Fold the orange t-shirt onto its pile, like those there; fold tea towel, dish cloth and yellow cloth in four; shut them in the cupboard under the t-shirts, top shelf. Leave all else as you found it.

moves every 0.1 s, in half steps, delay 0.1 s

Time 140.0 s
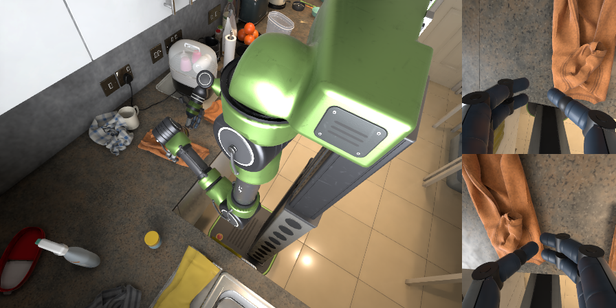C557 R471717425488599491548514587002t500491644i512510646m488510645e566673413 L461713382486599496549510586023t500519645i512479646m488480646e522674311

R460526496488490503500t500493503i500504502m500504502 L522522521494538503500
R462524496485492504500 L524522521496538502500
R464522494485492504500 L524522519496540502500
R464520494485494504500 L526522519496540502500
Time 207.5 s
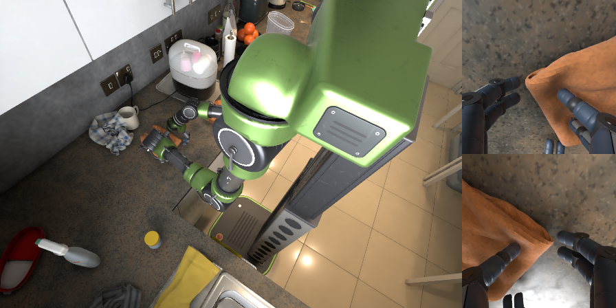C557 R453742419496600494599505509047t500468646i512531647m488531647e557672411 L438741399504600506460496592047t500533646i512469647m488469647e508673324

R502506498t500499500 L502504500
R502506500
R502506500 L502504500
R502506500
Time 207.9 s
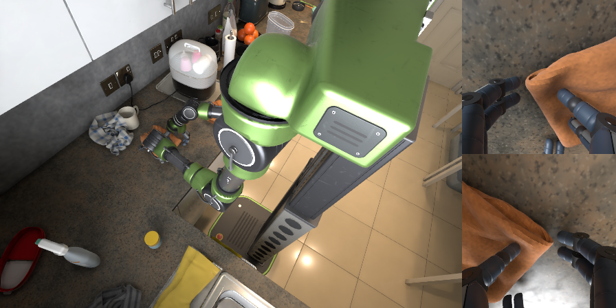C557 R453742419496600494599505509047t500467645i512531647m488531647e557672411 L438742399504600506460496592047t500533645i512469647m488469647e508673324

hold
hold
Rt500504500i500495500m500495500 Lt500495500i500505500m500505500
R500504498 L502502500
Rt500505500m500495500 L502502502t500495500i500505500m500505500
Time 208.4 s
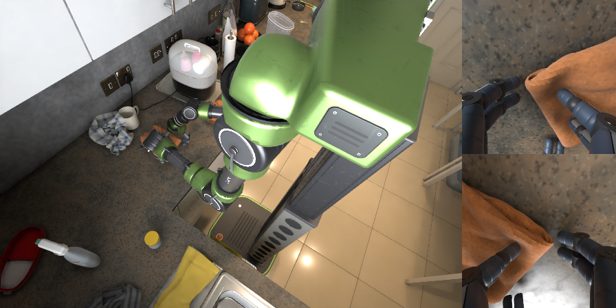C557 R453743419495600494599506509046t500468645i512531646m488530647e557672411 L438742399504600506460496592045t500532645i512470647m488469647e508673324

R500504498t500505500i500495500m500495500 L502502502t500495500i500505500m500505500
R500504500i500495500m500495500 L502502502t500495500i500505500m500505500
R500504500t500504500m500495500 L502504502t500495500i500505500m500505500
R500506498t500504500i500495500m500495500 L502504502t500495500i500505500m500505500
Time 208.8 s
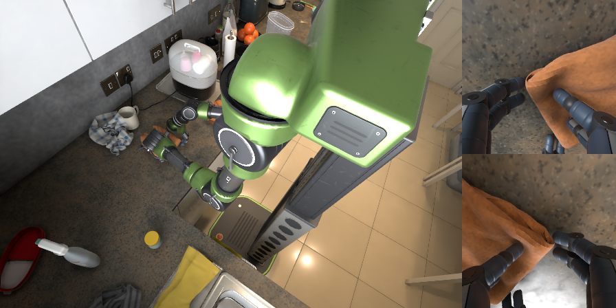C557 R452743419495600494599506509035t500472645i512524646m488524647e557671411 L438742399504600506460496592034t500527645i512476647m488476647e508673324

R500506498t500504500i500495500m500495500 L502504502t500495500i500505500m500505500
R500504500t500504500i500495500m500495500 L502506502t500495500i500505500m500505500
R500504500t500504500i500495500m500495500 L502506502t500495500i500505500m500505500
R500506500t500504500i500495500m500494500 L502506502t500495500i500505500m500505500
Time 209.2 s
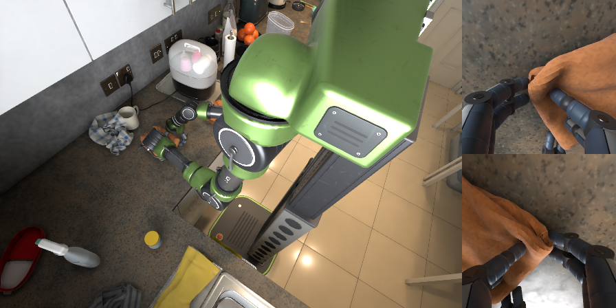C557 R451743419495600494599506509027t500475645i512519646m488518647e556671411 L438742400504600507460495592024t500522645i512481647m488482647e507673325

R498506498t500504500i500495500m500494500 L502504502t500495500i500505500m500505500
Rt500504501i500495500m500494500 L502506500t500499500i500505500m500505500
R500506500t500504501i500495500m500494500 L502506500t500501500i500505500m500505500
R500506500t500504501i500495500m500494500 L502506502i500506500m500505500
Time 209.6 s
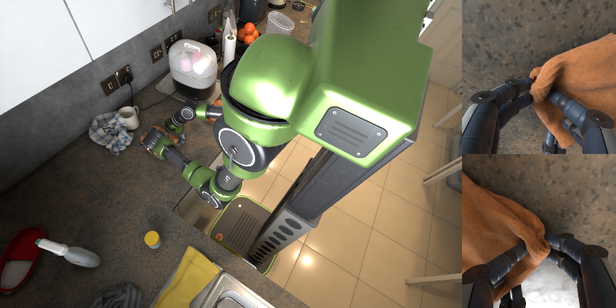C557 R450743419495600494599506509018t500478645i512514647m488512647e555671411 L437742401504600507460495592015t500519646i512486647m488487647e507673325

R500506500t500505500i500495500m500494500 Li500506500m500506500
Rt500501500i500494500m500493500 L500506502i500506500m500506500
Ri500494499m500493499 Li500507499m500506499
Ri500493500m500494499 Li500507499m500506499
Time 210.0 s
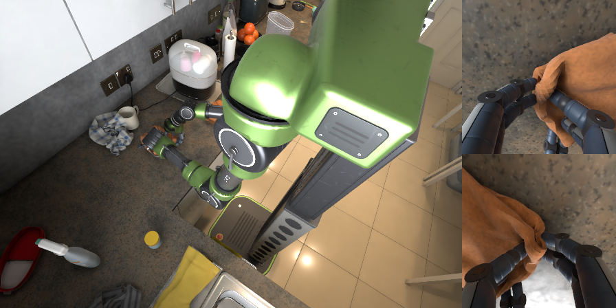C557 R450742419495600494599506509010t500481646i512509647m488506648e554671411 L437742401504600507460496592010t500519645i512491648m488492647e506672326

Ri500494500m500495499 L502504500i500507499m500506499
R502506498i500493499 Lt500492498i500508496m500507497
Rt500510497i500492496m500491496 Lt500480492i500516491m500515492
Rt500521491i500484491m500483491 Lt500471485i500523486m500522487
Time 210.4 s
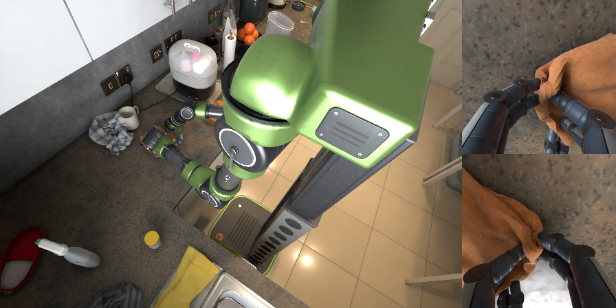C557 R450742419495600494599506509007t500480646i512505648m488503648e554671411 L437742402504600506460496592006t500519645i512496647m488496647e506672326

Rt500530485i500478487m500477486
Rt500529485i500479487m500477486 Lt500474487
hold
R506504501 L502502498
R504494502 L502494498500500502500
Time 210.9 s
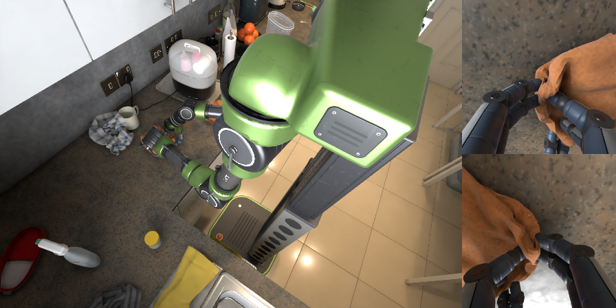C557 R449743419495600494599506509003t500482645i512502646m488501647e554671411 L437742402504600506460496592002t500517644i512497646m488498646e506672326

R504482502502500502500 L500482498502500502500
R502464504502502504500 L498464498504500504500
R499448506501502508500 L496450498508500505500
R497440508501502508500 L498442498507500507500
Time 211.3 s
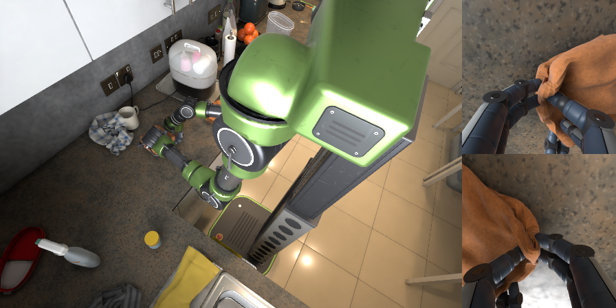C557 R449739419493600495599507509002t500482645i512502646m488501647e555671411 L436738402502600508460494591002t500517644i512497646m488498646e507673325

R499438508501500510500 L498440498509498507500
R499438506503500510500 L498438498509498507500
R500438504503500510500 L498438498509498507500
R498438504503502510500 L498438498509500507500
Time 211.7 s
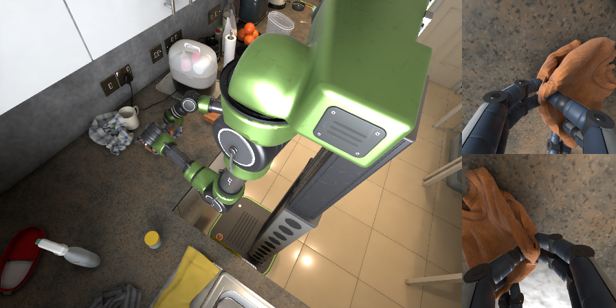C557 R449728421487599496599513509002t500482645i512502646m488501647e558672411 L436728401498599513460487591002t500517644i512497646m488498646e510673322

R498438504503502512500 L498438500509500507500
R500438504503502512500 L498438498509498509500
R500438502505502513500 L500438498509498509500m500520488
R500438502505502513500 L500438498509498509500
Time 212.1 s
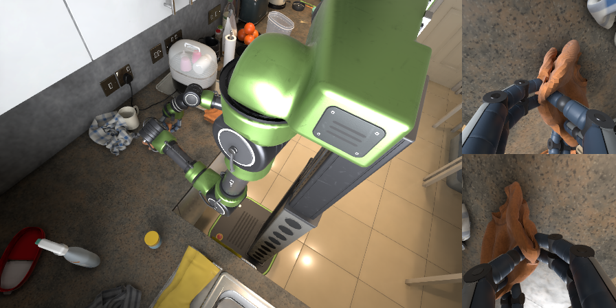C557 R448717421480598497598520508002t500482645i512502645m488501647e561672410 L435717401493598519460480589002t500517644i512497646m488498646e512674320

R500440502505502513500 L498440500509498507500
R500450502 L498452500509498507500
R500464502501500506500 L500464500
hold
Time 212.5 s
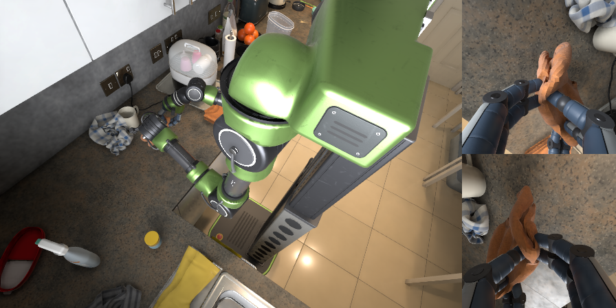C557 R447707422474597500596526508002t500482645i512502645m488501647e563673410 L434707402488596524460473588002t500517644i512497646m488498646e514674319

R502492500 L502490498
hold
hold
hold
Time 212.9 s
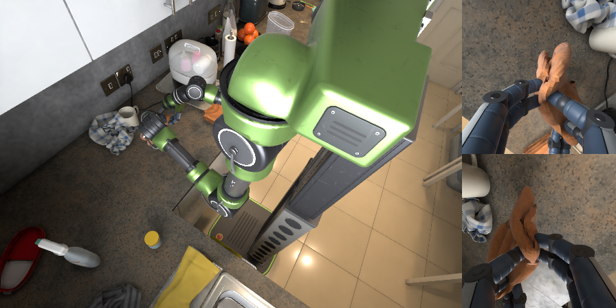C557 R447706422473596500596527508002t500482645i512502645m488501646e563673410 L434705402488596525460473587002t500517644i512497646m488498646e514674319

hold
hold
R502498500
hold
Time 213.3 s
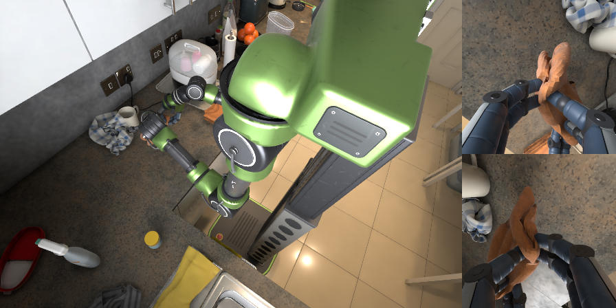C557 R447706422473596500596527508002t500482645i512502645m488501646e563673410 L434705402488596525460473587002t500517644i512497646m488498646e514674319

hold
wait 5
R513480493502500502500 L513480493502500500500
R524462486 L522462486
R532446479 L530448479
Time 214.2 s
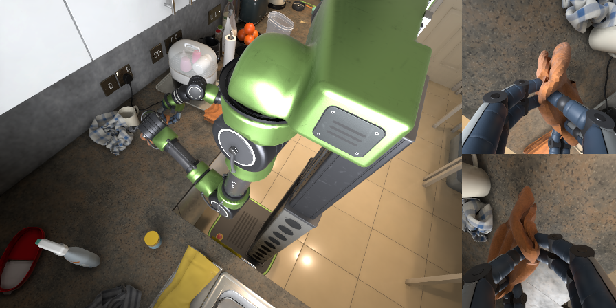C557 R448704421472596500596528508002t500482645i512502645m488501646e564673410 L435704401488596525460472587002t500517644i512497646m488498645e514674319

R532446479502498502500 L532450479502500502500i500521488
R524462486 L524464486
R513482493
L502494498
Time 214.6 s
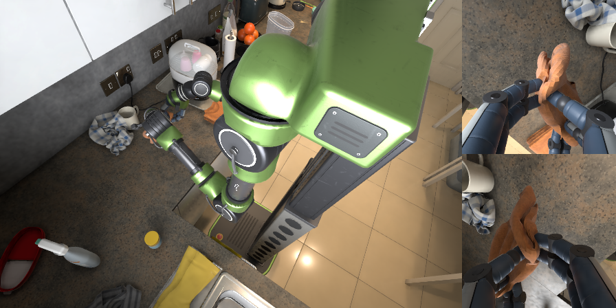C557 R453696418471596501595529509002t500482645i512502645m488501646e567673409 L440696398487596526460471587002t500517644i512497646m488498645e517674316

hold
hold
hold
B499498500
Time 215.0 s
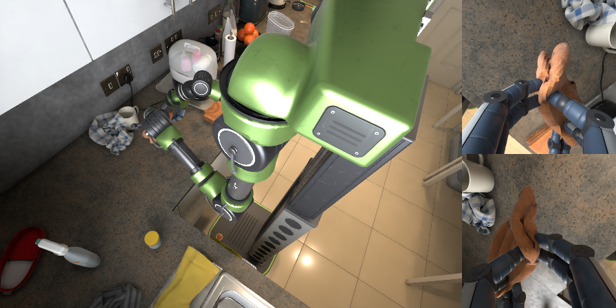C557 R453696418471596501595528509002t500482645i512502645m488501646e567673409 L440696398487596526460471587002t500517644i512497646m488498645e517674316

B498491500
B495480500
B492469500
B489460500
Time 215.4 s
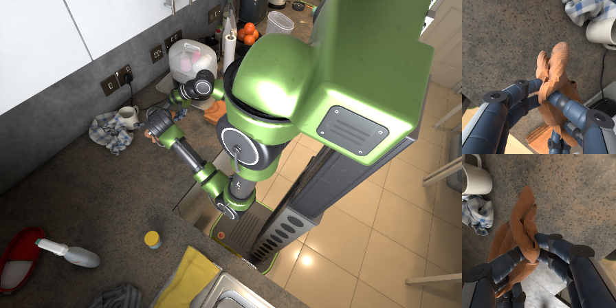C557 R456696421472596501596528509002t500482645i512502645m488501646e570673412 L443696401488596527460471587002t500517644i512497646m488498645e520674319

B487452500
B485445500
L502498498500500500500 B484440500
L500500498 B483436500
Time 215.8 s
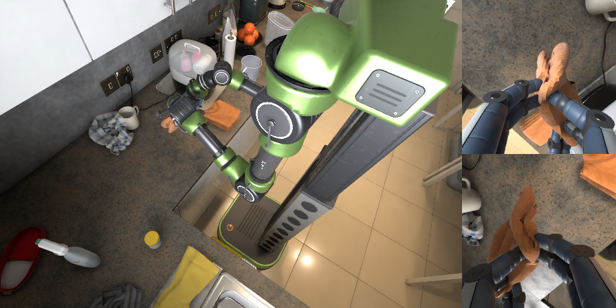C557 R473696437471596501595528509002t500482645i512502645m488501646e586673426 L460696417487596526461471587002t500517644i512497646m488498645e535674332

B483435500
B483435500
B483436500
B484439500
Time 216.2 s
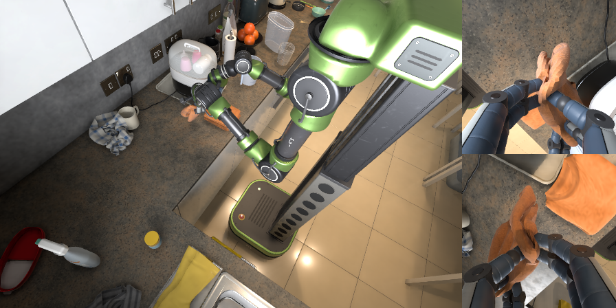C557 R494696457471596501595528509002t500482645i512502645m488501646e606673445 L481696437488596526460471587002t500517644i512497646m488498645e556674352

B486445499
B488452499
B489460500
B491470500
